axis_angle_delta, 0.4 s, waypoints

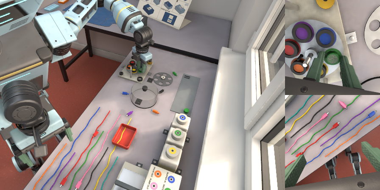R 499 9 199, 0 0 -100, 0 -100 0, 110. L 251 597 40, 0 0 -100, 100 -5 0, 32. Base. Camera 858 3 732, -48 49 -73, 67 74 6

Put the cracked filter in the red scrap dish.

right position: 0.0 0.0 0.0
left position: 0.0 0.0 0.0; gripper: 1.9
base: 0.0 0.0 0.0
